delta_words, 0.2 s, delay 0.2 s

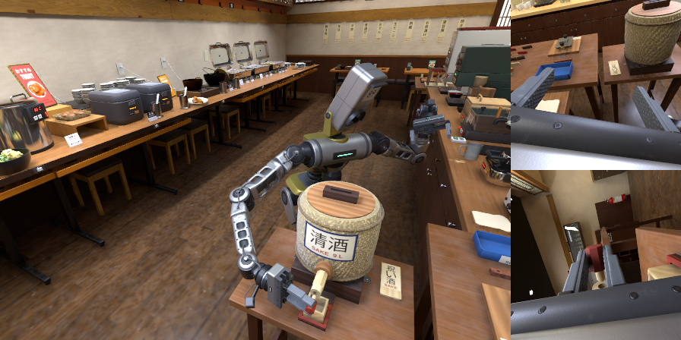R 120 624 458, 75 0 -66, 0 100 0, 21. L 688 389 1019, -38 30 -88, -80 37 47, 110. Base. Camera 1446, -1 45 89, 100 3 0

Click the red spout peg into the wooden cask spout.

R up 1 away 2 tipaway 0 close 21 L right 0 B500500500
